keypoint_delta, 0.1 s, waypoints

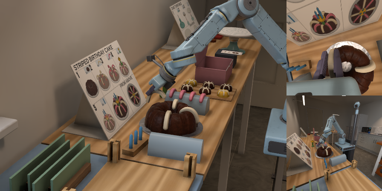R 54 612 1714, -56 79 26, 43 0 90, 17. Base. Camera 753, 1 35 94, 100 -4 0

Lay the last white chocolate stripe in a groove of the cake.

R493510535498499479485499474 B500500500
